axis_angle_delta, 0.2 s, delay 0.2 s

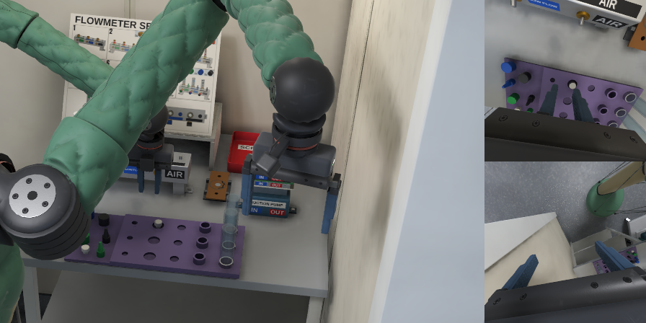R 81 -650 565, 0 0 -100, 0 100 0, 110. L 670 -198 114, 0 0 -100, 20 -98 0, 29. Base. Camera -871 -811 1272, 82 20 -54, 28 -96 7

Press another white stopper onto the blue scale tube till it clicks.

right position: 0.0 0.0 0.0; rotation: 0.96 -0.26 -0.04 0.1
left position: -1.5 -3.2 -5.2; rotation: 0.72 0.69 -0.03 0.1
